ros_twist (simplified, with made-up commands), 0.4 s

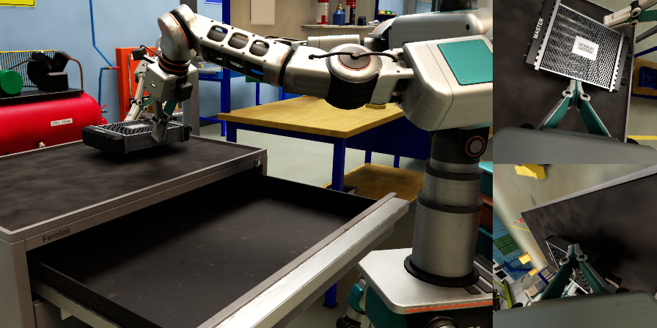R 860 -163 976, 43 59 -68, -53 -45 -72, 0. L 790 3 973, 20 -44 -87, -74 -65 16, 0. Camera 776 1101 1205, -16 -95 -27, -99 17 1

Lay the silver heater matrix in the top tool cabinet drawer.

right_twist: {linear: {x: 0.000, y: 0.000, z: 0.001}, angular: {x: 0.00, y: 0.00, z: 0.00}}
right_gripper: {position: 0.000}
left_twist: {linear: {x: 0.001, y: 0.000, z: 0.002}, angular: {x: 0.00, y: 0.00, z: 0.00}}
left_gripper: {position: 0.000}
